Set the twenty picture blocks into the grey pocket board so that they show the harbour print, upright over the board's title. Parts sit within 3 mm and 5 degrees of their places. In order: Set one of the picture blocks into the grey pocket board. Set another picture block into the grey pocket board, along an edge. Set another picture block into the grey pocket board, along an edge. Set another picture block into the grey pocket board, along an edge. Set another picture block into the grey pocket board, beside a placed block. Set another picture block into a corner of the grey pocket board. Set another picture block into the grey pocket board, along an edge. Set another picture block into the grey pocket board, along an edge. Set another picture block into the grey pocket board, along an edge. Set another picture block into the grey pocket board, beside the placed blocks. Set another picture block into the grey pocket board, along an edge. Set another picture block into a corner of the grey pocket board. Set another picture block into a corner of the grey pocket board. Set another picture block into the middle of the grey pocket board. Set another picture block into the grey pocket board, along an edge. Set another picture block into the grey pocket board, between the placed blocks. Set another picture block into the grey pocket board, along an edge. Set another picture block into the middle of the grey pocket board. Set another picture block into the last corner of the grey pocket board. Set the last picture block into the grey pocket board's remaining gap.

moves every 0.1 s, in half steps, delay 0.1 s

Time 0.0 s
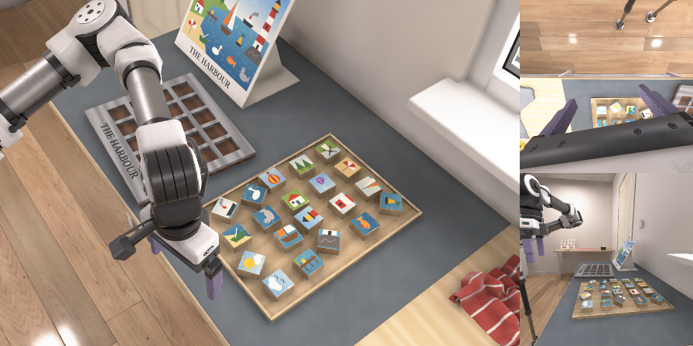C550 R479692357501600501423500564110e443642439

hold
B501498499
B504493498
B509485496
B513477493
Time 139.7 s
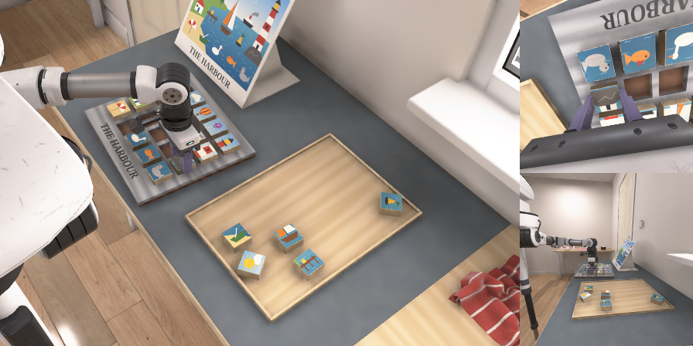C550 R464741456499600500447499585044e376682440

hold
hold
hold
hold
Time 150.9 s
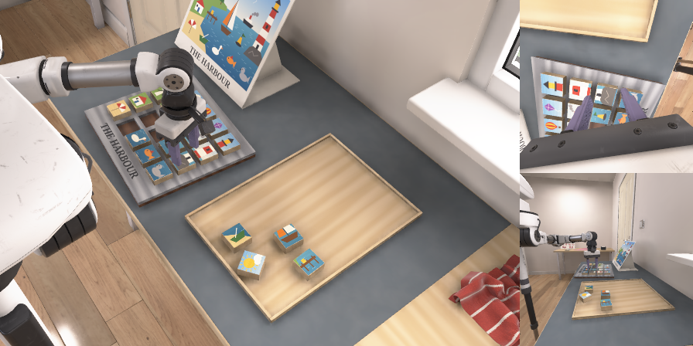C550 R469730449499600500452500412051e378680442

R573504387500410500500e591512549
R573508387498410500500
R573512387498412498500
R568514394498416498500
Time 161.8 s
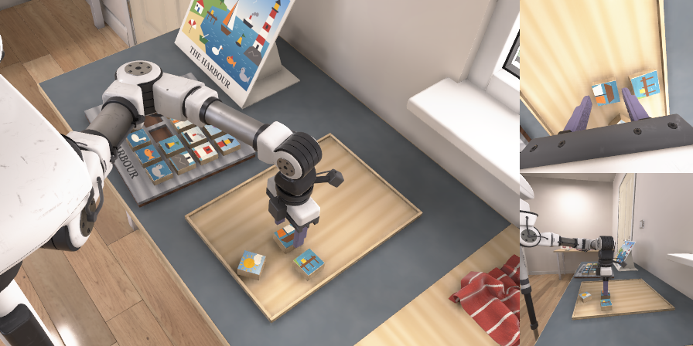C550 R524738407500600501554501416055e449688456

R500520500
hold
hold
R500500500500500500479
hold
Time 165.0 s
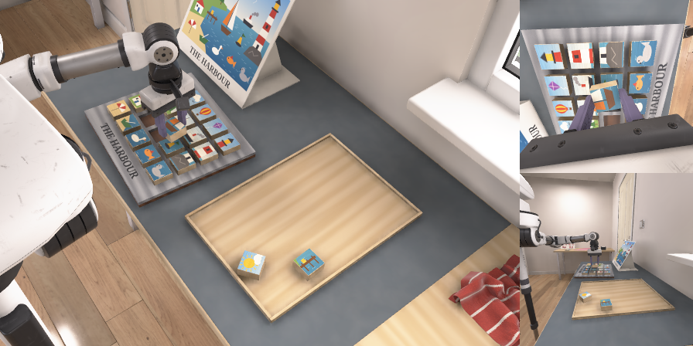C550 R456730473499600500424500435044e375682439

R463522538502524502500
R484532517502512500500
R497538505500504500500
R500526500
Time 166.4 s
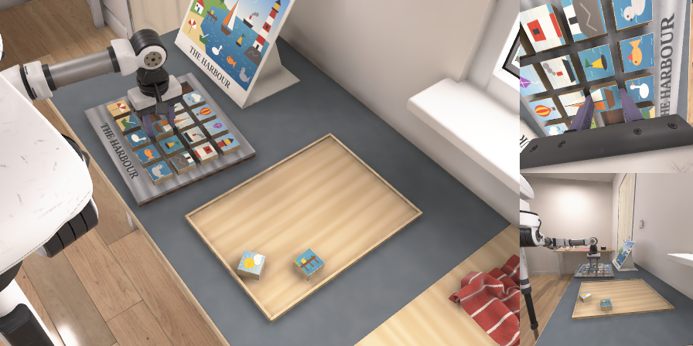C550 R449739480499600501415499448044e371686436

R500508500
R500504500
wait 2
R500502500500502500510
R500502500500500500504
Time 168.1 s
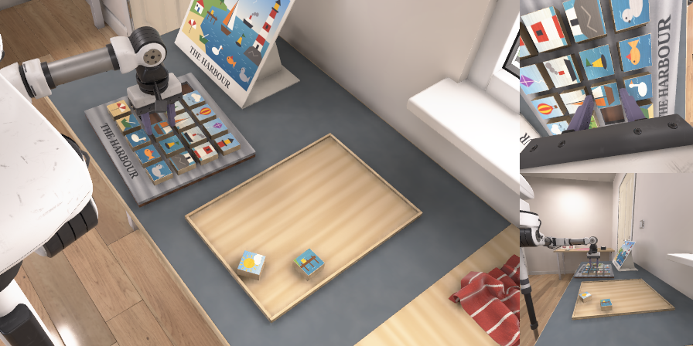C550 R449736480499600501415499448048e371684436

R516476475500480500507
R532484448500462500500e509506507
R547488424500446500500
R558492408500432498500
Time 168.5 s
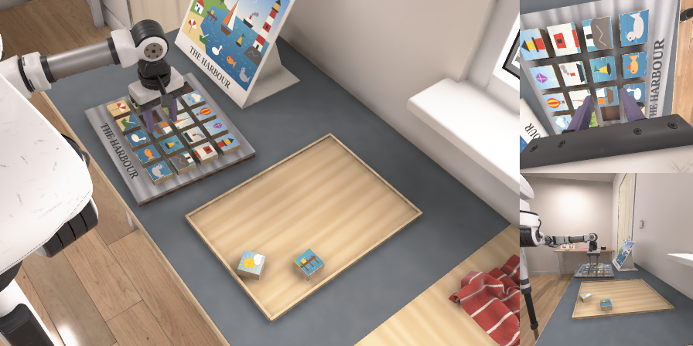C550 R453731475499600501423500436048e372682437

R563494399498426498500
R567496396498422498500e533480529
R567498396498422500500e544466538
R565500395498422500500e555480540
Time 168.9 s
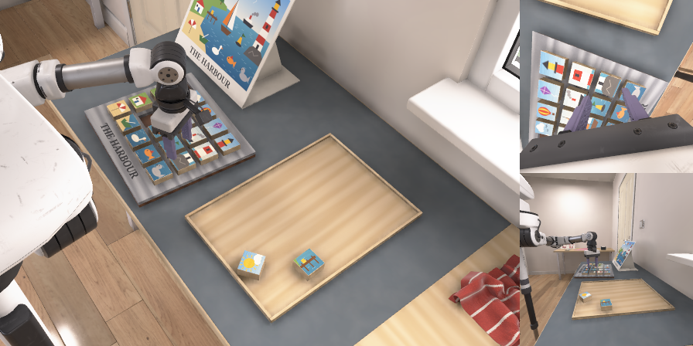C550 R466729454500600501464501407055e377682441

R565502395498422500500
R565502395500422500500
R565504395500422500500
R565506395498422498500
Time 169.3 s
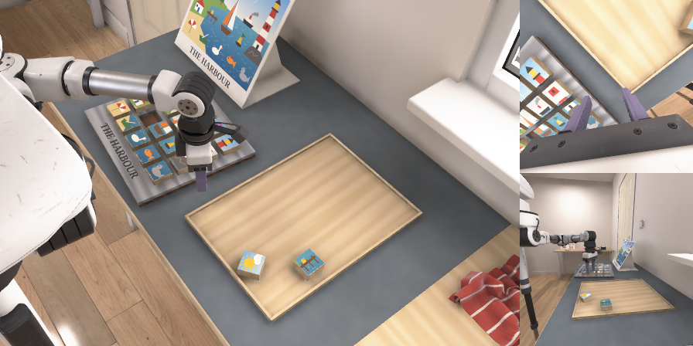C550 R479730433499600501519501402055e391679450

R565508397498422498500
R565510397498422500500e634518528
R563512397498422500500
R560514402500426500500
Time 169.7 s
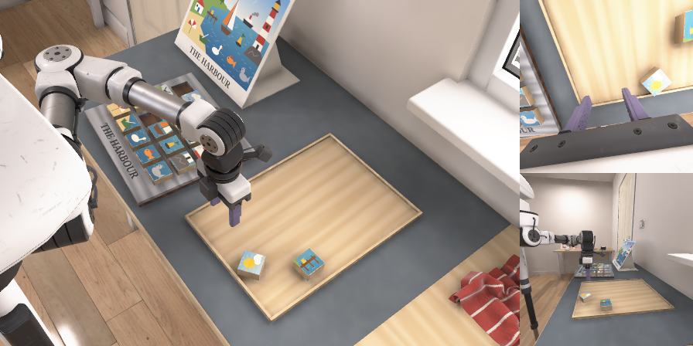C550 R493731411500600501568501427055e416680458

R553516413500434500500
R538520435500452500500
R524522460498468500500
R511516482
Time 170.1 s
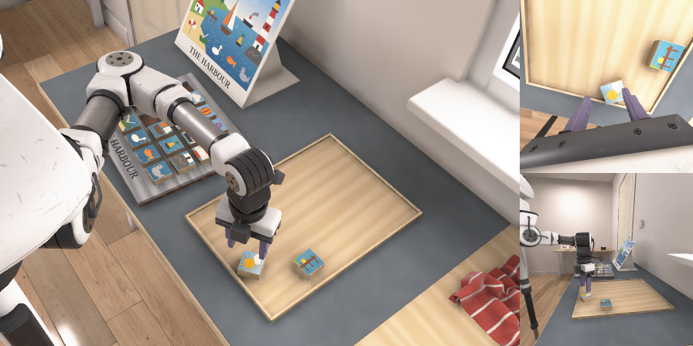C550 R504735393499600501593501464055e442683458

R503506493500496498500
R500500500
hold
hold
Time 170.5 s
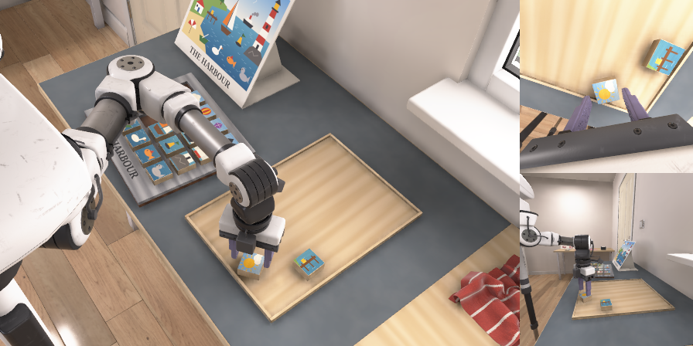C550 R505737391500600501595500470055e445685457

hold
R500510502
R502520502
R502528500
R500530500
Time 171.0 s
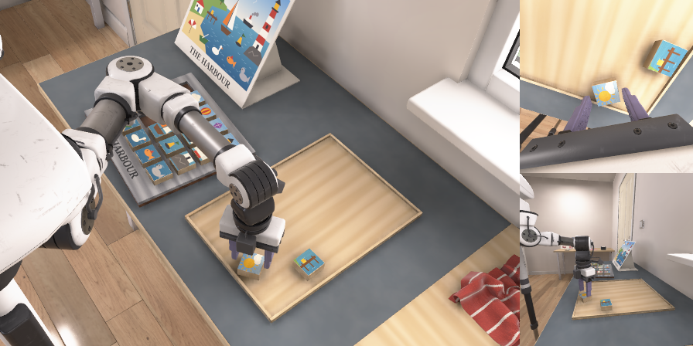C550 R505739391500600501595500470055e444686457

R500522500
hold
hold
R500498500500498500479
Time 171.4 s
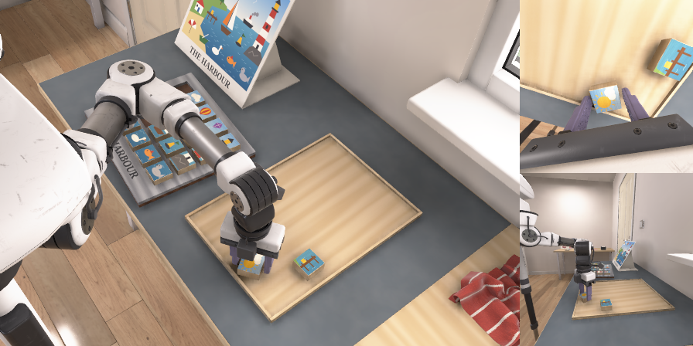C550 R505743391500600501595500470055e444688457

hold
hold
hold
hold
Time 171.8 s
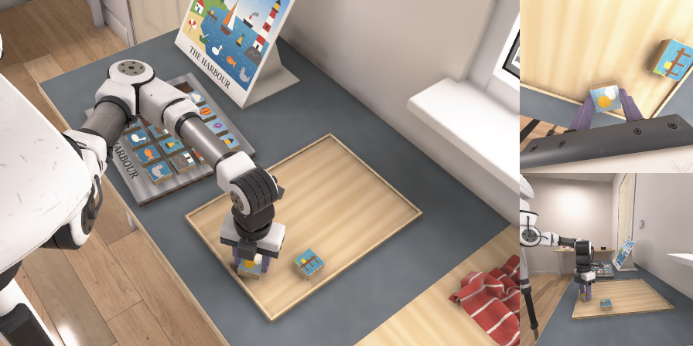C550 R505743391500600501596500471044e444688457

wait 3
R500486500
R500472500
R500458500
R498452502500502500500
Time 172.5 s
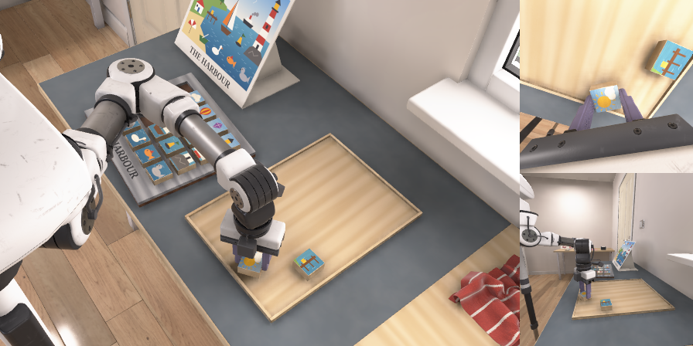C550 R505740391500600501596500471044e444686457

R494458515500508500500
R489470532500516500500
R479480560500530500500e432492507
R469486588500544500500e398496506
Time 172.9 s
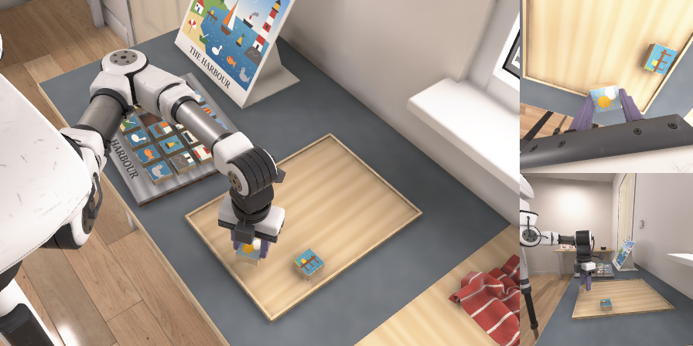C550 R504732394500600501594500465044e441682458

R462488607500554500500e382498498
R460488618500558500500
R458492620502562500500
R456494622502562500500
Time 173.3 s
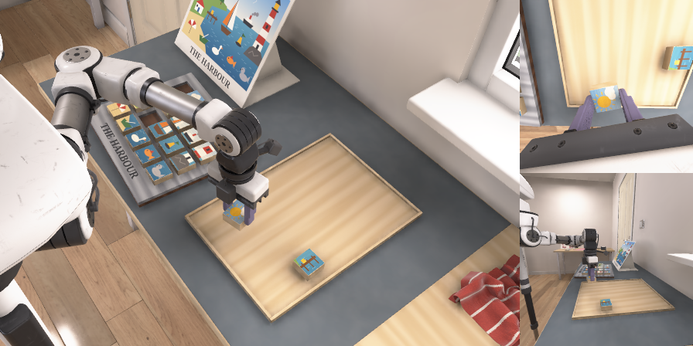C550 R497729415500600500576500435044e418681458

R456494622502562500500
R456494622502562500500e427498475
R456496620502564500500e442500477
R456498620502564500500e452496479
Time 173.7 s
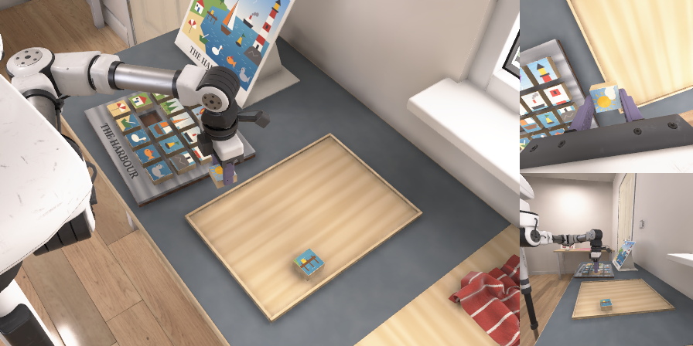C550 R488727440500600500540500409044e399679453

R456500622502562500500e461496482
R456500622502562500500e472492486
R456502622502564502500e480494491
R456504622502564502500
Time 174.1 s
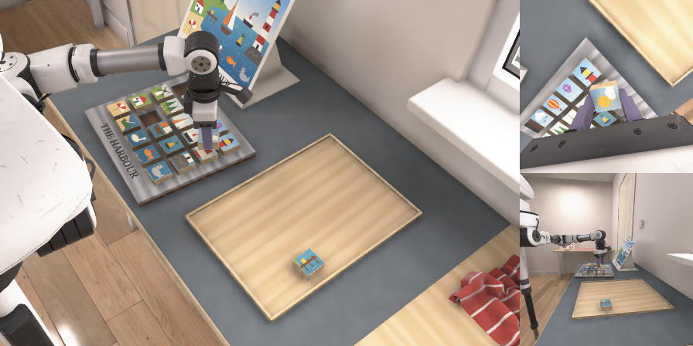C550 R479727465500600500497500400044e390679450

R456506620502562502500
R456508620502562500500
R458508622500562500500
R458508620500562500500
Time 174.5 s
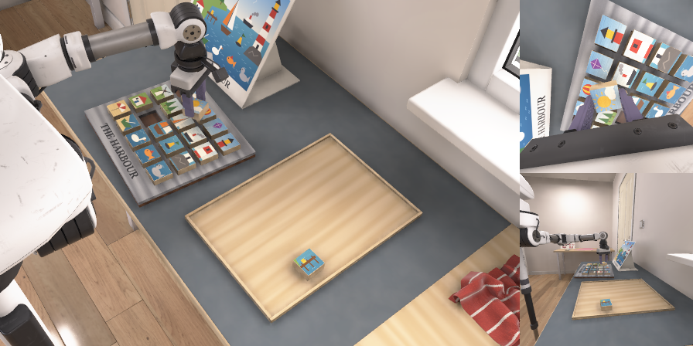C550 R469728490500600500454500411044e389677449

R461510613502560502500
R465512601504554501500
R475516575502538502500
R485520547502524500500
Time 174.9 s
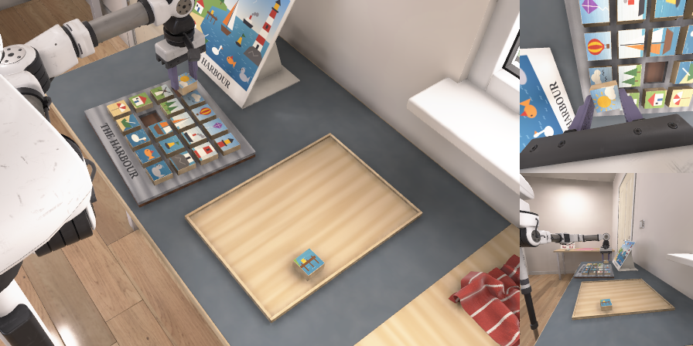C550 R461729514500600500422500438044e395676452

R495530521502512500500
R499538506
R502528500
hold
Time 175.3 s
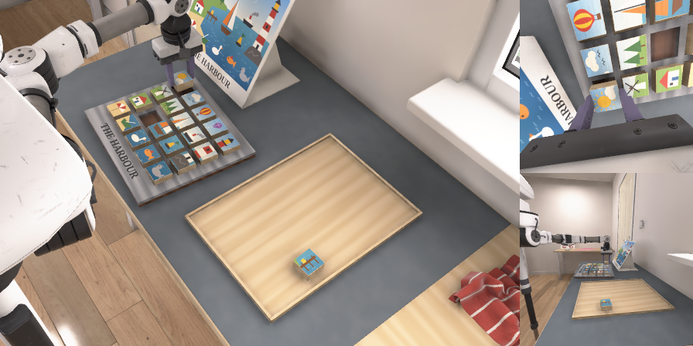C550 R459735520500600501415500447044e398678453

hold
hold
hold
R502502500
R502504500
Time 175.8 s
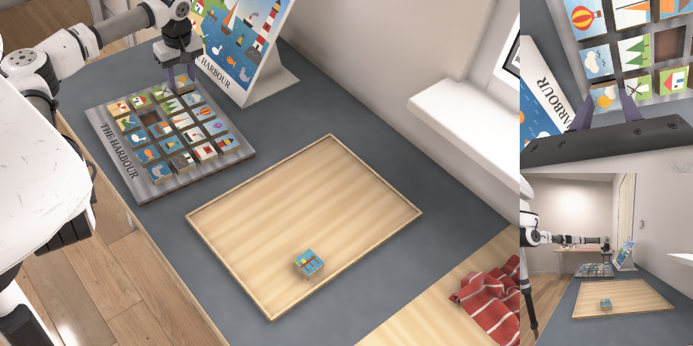C550 R459737520500600501415500447044e398679453

R500508500
R500512500
R500512500
R500512500
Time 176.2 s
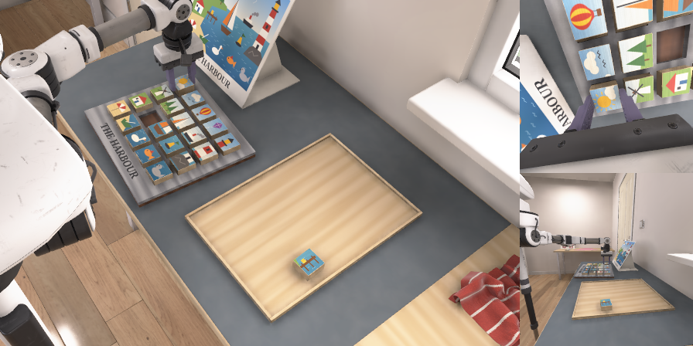C550 R459739520500600501415500447044e398680453

R500510500
hold
hold
R500502500500500500510
R500502500500500500504
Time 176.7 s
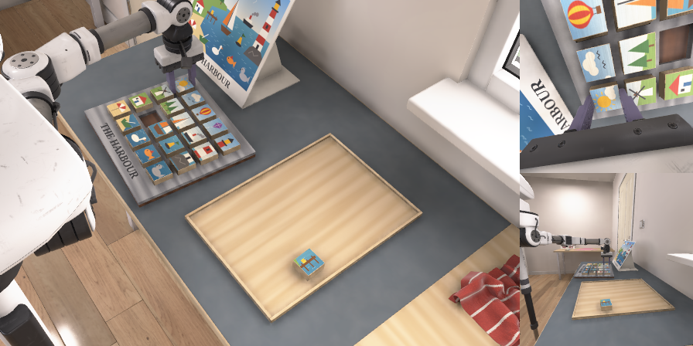C550 R459740520500600501416500447044e398681453

hold
hold
hold
hold
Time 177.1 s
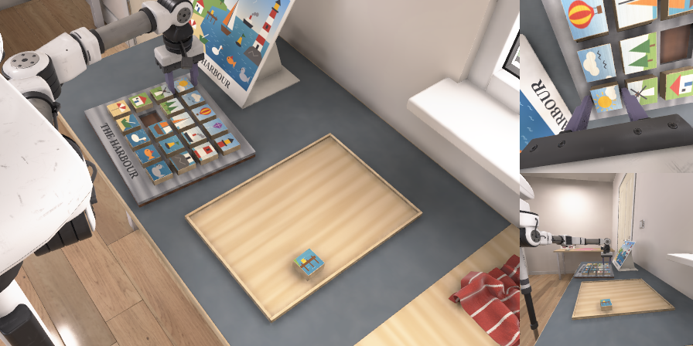C550 R459740520500600501415500447049e398681453

hold
hold
R500486502
R500472502
R500460500e500488502
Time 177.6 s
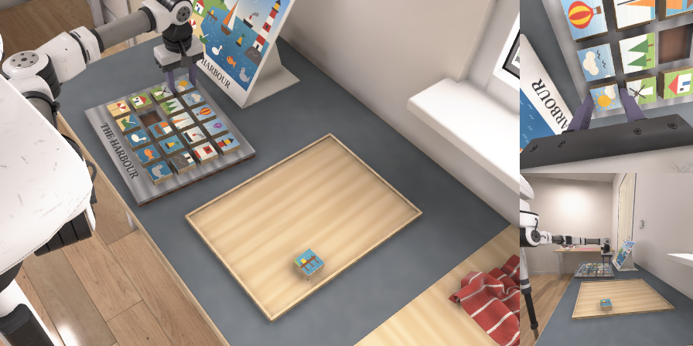C550 R459739520500600501416500447048e398680453

R502458498
R506466489500496500500
R516478473500490500507
R532488444498480500500
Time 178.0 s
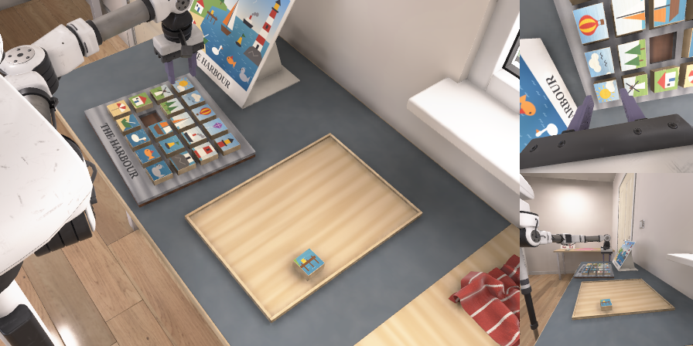C550 R460731519500600501417500445048e398677453

R546490422500470500500
R558492402500462500500
R562494393500458500500
R566496389498458498500
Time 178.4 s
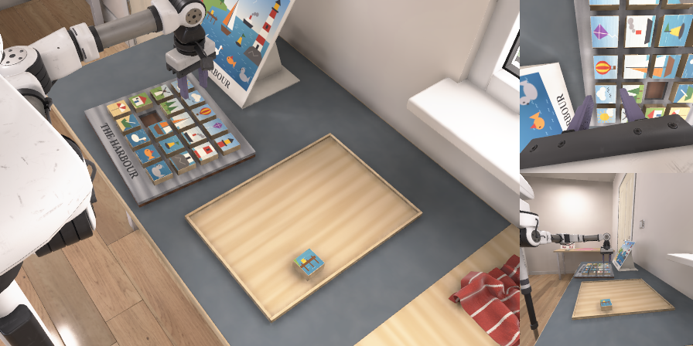C550 R470729502499600501431500428048e395677452

R566496389498458498500e509512503
R566496389498458500500e519514507
R566498389498458500500
R566500390498458500500
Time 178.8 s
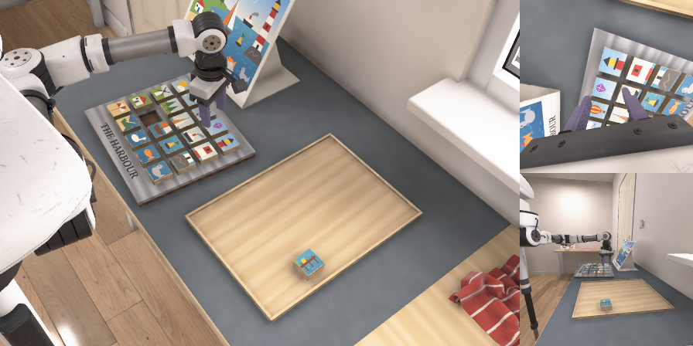C550 R483729479499600501456501410055e396679452

R564500391498458500500
R564502389500458498500
R564502389500458498500
R564504389498456500500
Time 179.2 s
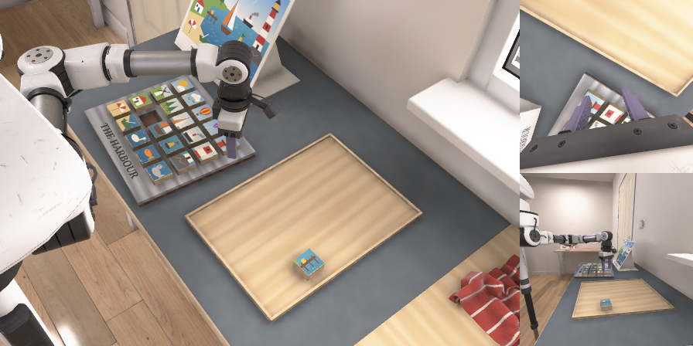C550 R497729456500600501485501401055e405679455

R564504391498456500500e583510515
R564506391498458500500e587512513
R564506389500458500500e596514507
R562508389500458500500e600510503
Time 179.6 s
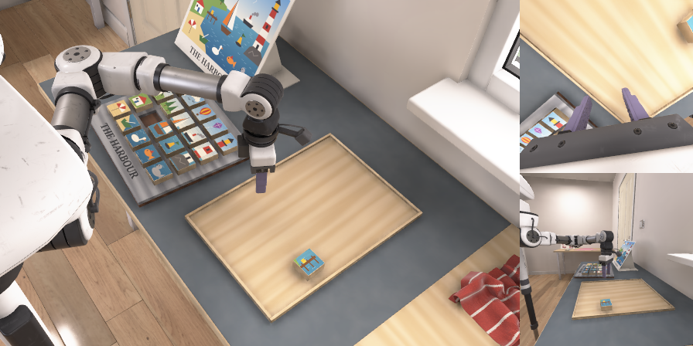C550 R510730433500600501515501401055e421681459

R562510389500458498500
R564512391498456500500
R564510393498456500500
R559512398500460500500
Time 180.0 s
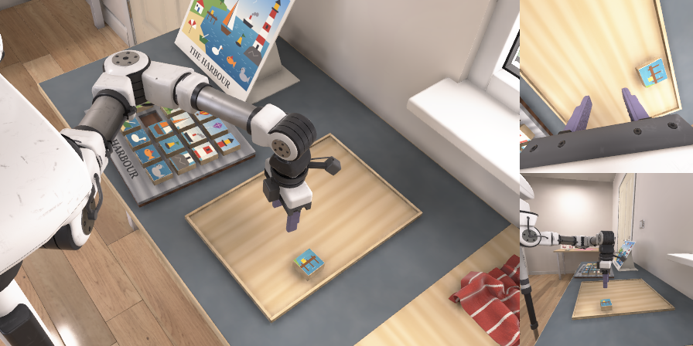C550 R523732410499600501545501410055e444682458

R553512409500466498500
R538516433500474498500
R524518460500482500500
R511512480
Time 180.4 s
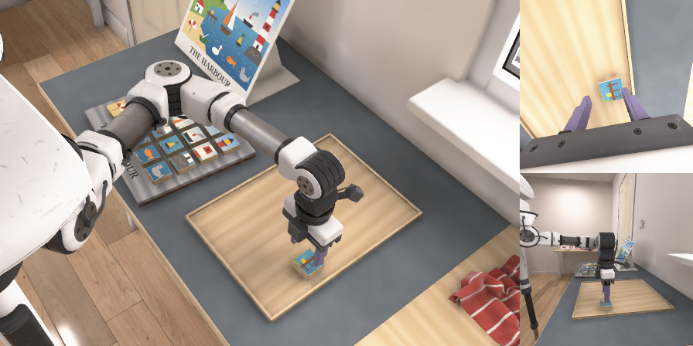C550 R533735393500600501563501423055e464684452

R503504493
hold
hold
R500510500e496512501
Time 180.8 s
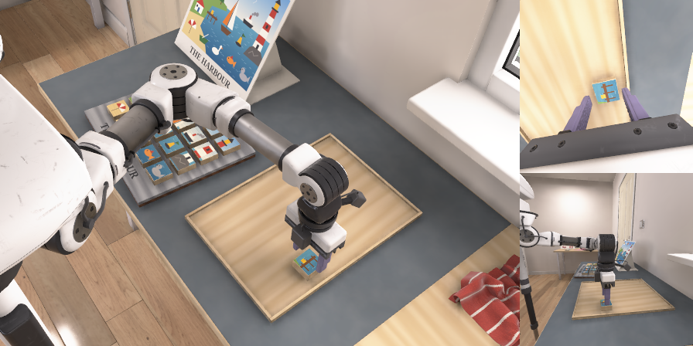C550 R534736392500600501565501424055e466684451

R500520500e498516498
R500530502e496520499
R500530502
R500522500
